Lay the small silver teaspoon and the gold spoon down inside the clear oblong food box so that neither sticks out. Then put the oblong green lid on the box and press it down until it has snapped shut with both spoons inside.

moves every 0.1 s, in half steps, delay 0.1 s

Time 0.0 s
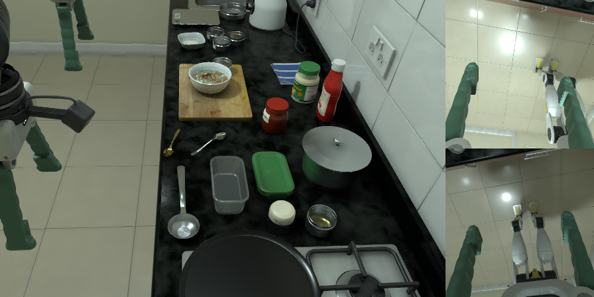C542 R442610336500600500508500400124e417503268 L429607437500600500508500400124e364510468

hold
R500510500e511514498 L500510500
R500528500501500503500e528538494 L500528500501500503500e506512494
R500546500e541562491 L502546501e506524490
R503546499e540568490 L503544499e499534494
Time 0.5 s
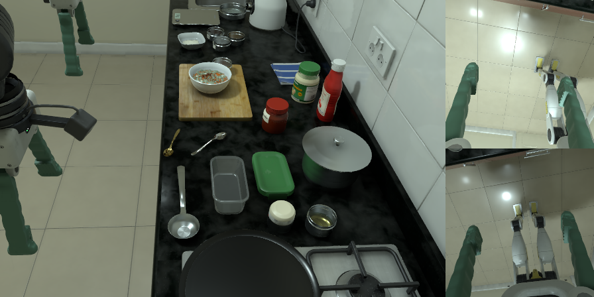C542 R441615336499600500508500400124e420506268 L429611437499600500508500400124e365512468

R501534498e533562490 L501534498e491536499
R500514500499500497500e524546492 L497514501499500497500e486520496
R497500501e515526495 L496500500499500497500e486502496
R497494501499500497500e506506499 L498494499
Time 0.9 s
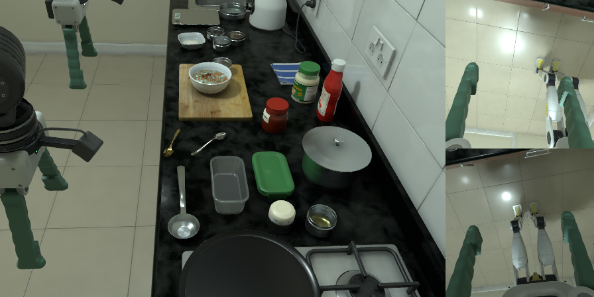C542 R442621336500600500508500400124e428519265 L429617437500600500508500400124e364518467

hold
hold
hold
hold
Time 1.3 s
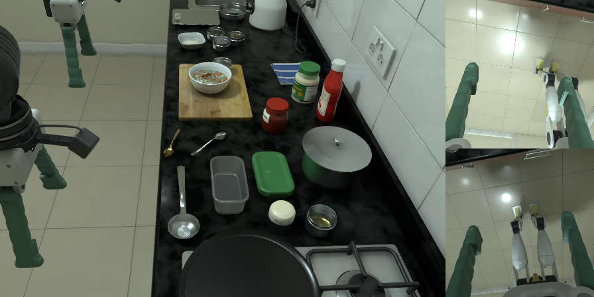C542 R442620335500600500508500400124e428520265 L429617437500600500508500400124e363518466

L500500500
L502500501499500497500
L506502502
L510502504498500496500
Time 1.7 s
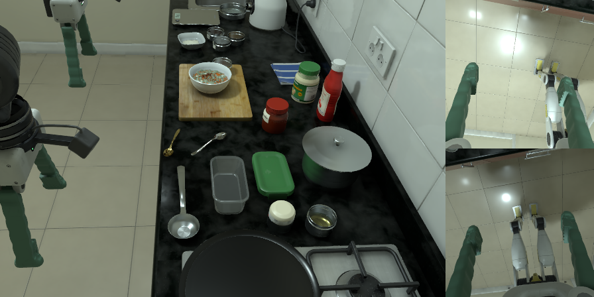C542 R441620335500600500508500400124e428520265 L429616437501600500508500400124e363518467

L511502505499500494500
L513502506498500492500
L516502505496500491500
L517502506496500491500
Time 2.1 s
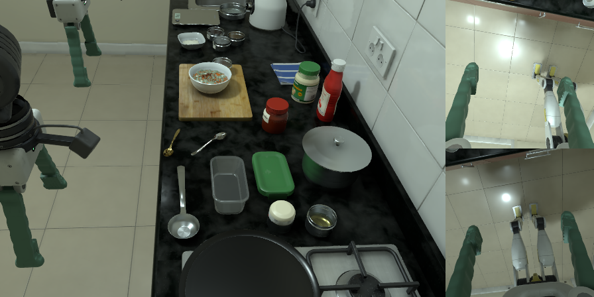C542 R442620336500600500508500400124e428520265 L432617438505600498508498400124e362519468

L522502507496500488500
L525502506497500486500
L526502507495500485500
L527500510495498485500
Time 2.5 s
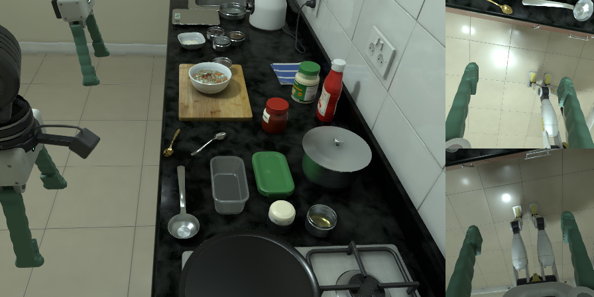C542 R442620336500600500508500400124e428520265 L437617439514599495508494400124e359523472

L530498512495498482500
L533498512493498481500
L536500511494498480500e482544531
L537498512494498480500
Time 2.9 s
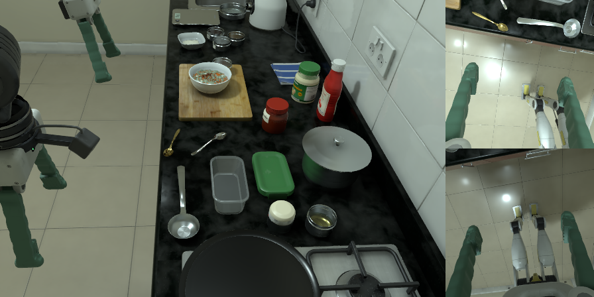C542 R441620335500600500508500400124e428520265 L443617442526596491508488401124e356529477

L536496514495496478500
L538494515493496477500
L541494514493494477500
L543492518492494476500
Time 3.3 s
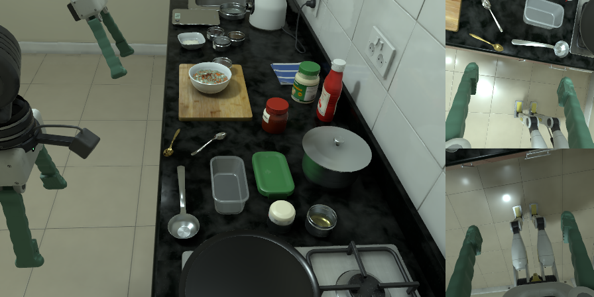C542 R441620335500600500508500400124e428520265 L451616444542590487508482402124e352539483

L543490518493492474500
L544490521493492474500
L544488521493490474500
L543486522492490471500
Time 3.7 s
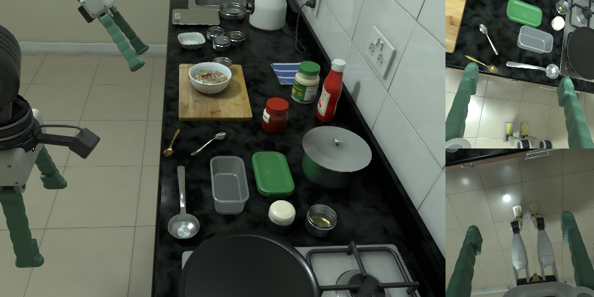C542 R442620336500600500508500400124e428520265 L461614449558580485510475404124e348550488

L542486524492488471500
L542486527491486473500
L541484529493484474500
L540484530491484473500
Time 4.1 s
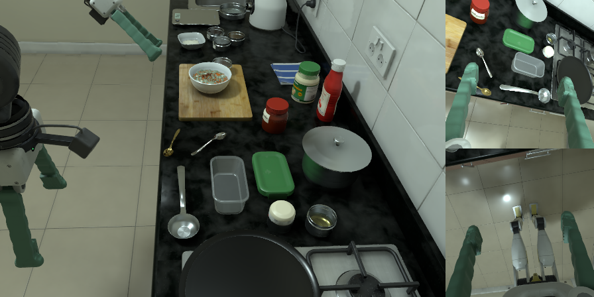C542 R441620336500600500508500400124e428520265 L470611454574566487513467406124e345565492

L537486531490484475500
L536486533490482475500
L532488535490480475500
L531492534489478476500e502594497
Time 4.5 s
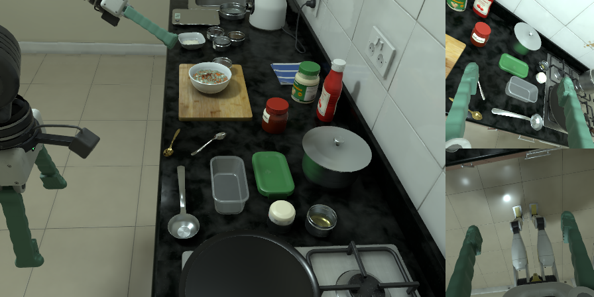C542 R441620336500600500508500400124e428520265 L478608461586551493517458411124e344581494

L528492534488478478500e508590491
L526494533488476478500e508588488
L523502534487476480500e511590483
L522502533486476481500e514588478
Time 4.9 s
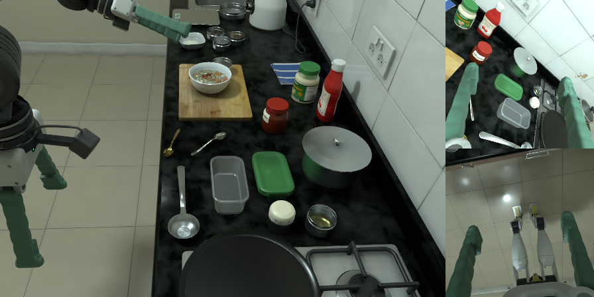C542 R442620336500600500508500400124e429520265 L483607468593537503524447419124e345600493

L518506531485476483500e517586473
L517510530485474486500e521584471
L514518526484474488500e524584466
L514518523483474489500e526580462
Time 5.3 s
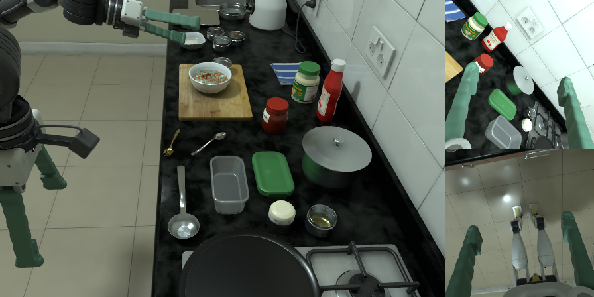C542 R441620336500600500508500400124e429520265 L487608475595527517531435431124e348618487

L510526518482476491500e528578456
L510528514481476493500e530576453
L509534508480476494500e534572450
L508534505481476497500e536566447
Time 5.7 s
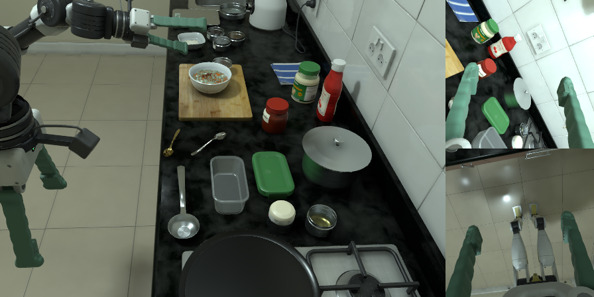C542 R441620336500600500508500400124e428520265 L490614478592525530538424447124e354634479

L508540503481478500500e538564444
L509540501482478503500e542558441
L509548501481478507500e546552439
L510550506484478511500e550544437
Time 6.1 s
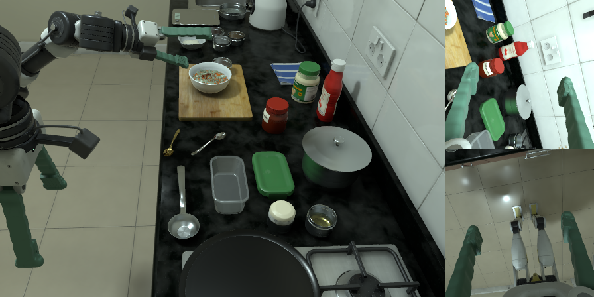C542 R441620336500600500508500400124e429520265 L491622479586531540546418465124e362647467

L512558510485478516500e554536437
L516568520488480526500e563526438
L519574526490484534500e570514442
L518578528494490539500e568502453
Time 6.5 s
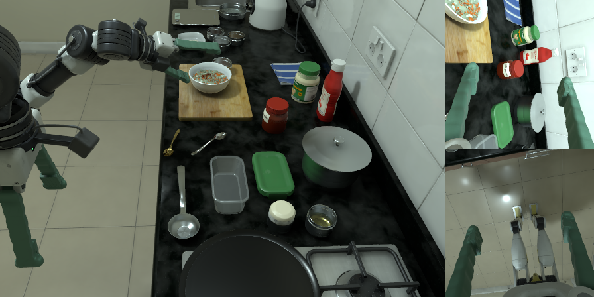C542 R441620335500600500508500400124e428520265 L495638483571551548565426482124e378656450

L514574526496496540500e561494463
L512566522496502540500e557486470
L510558514496506540500e556482476
L510556506497510538500e551480480
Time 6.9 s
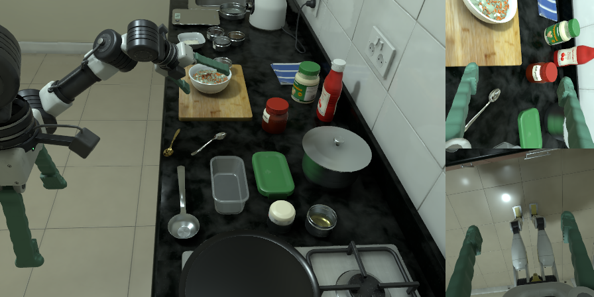C542 R442620336500600500508500400124e428520265 L498651487556568547581444484124e388655444

L508554498495512537500e547480482
L509544494493514533500
L508540488491516532500
L507538485492520531500
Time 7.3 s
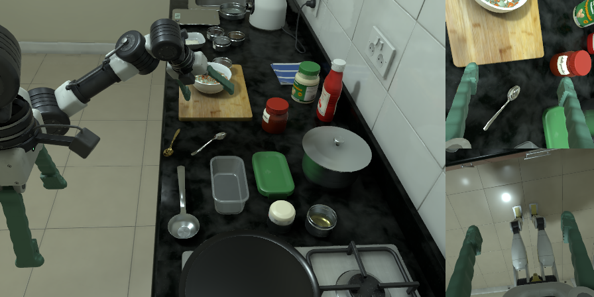C542 R442620336500600500508500400124e428520265 L500662486540583539591467477124e398651439

L506532483492520528500
L506528480491520525500
L504524479489522524500e529478488
L502520478490522522500e525478490
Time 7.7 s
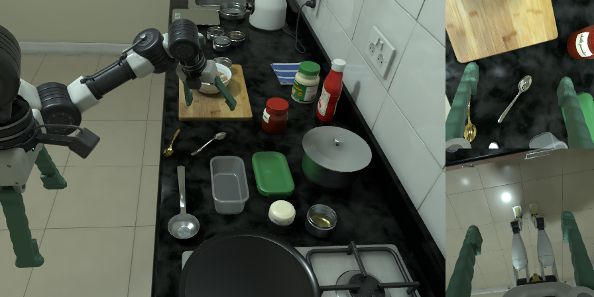C542 R442620336500600500508500400124e428520265 L501668482527592528592484465124e407644436

L503518473492522521500
L501514472490522520500
L501514472489520517500
L502510475490518515500
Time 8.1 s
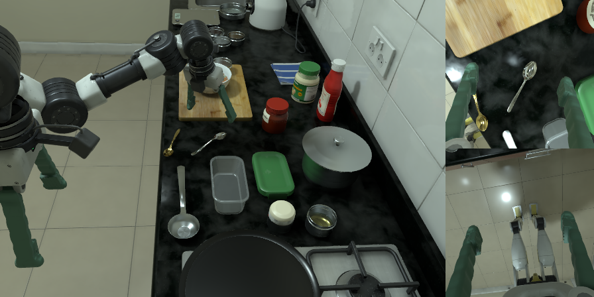C542 R442620336500600500508500400124e428520265 L502672476515597516586495449124e414638434

L502508475491518513500
L499504476490518512500
L499504476491516511500
L500504478492514509500
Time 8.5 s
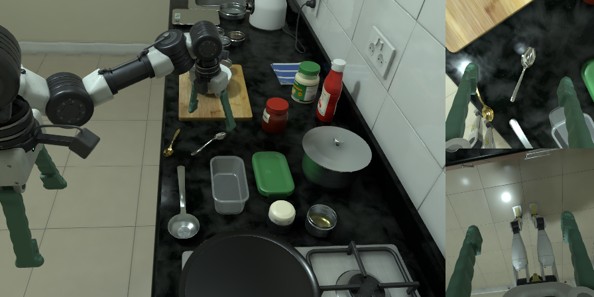C542 R442620336500600500508500400124e428520265 L502674472509599509580498440124e417634433

L500502478492514509500
L499502483493512507500e508490495
L500500486494510506500e505494496
L499500487497508505500
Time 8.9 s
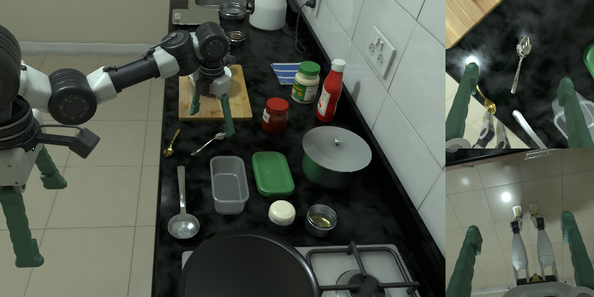C542 R442620336500600500508500400124e428520265 L501674467503600503574500433124e420631431

L500500488497508505500
L499502490498506503500
L499500494499504502500
hold
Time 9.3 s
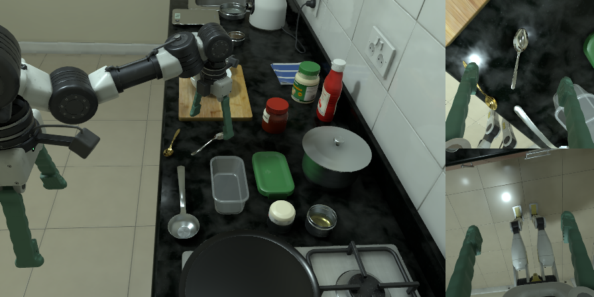C542 R442620336500600500508500400124e428520265 L501674465500600501571500429124e421629431

hold
hold
L498506499498500499460
L496516500498500499460
L494528498500498500460
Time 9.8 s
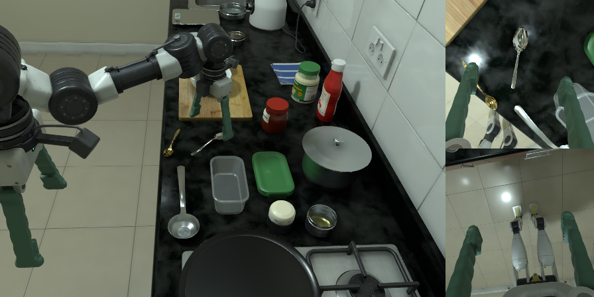C542 R442620335500600500508500400124e428520265 L501675465500600500570500429122e421630431

L491538499500498500460
L491544499500500500460
L494546498499500502460
L497544498500500500460
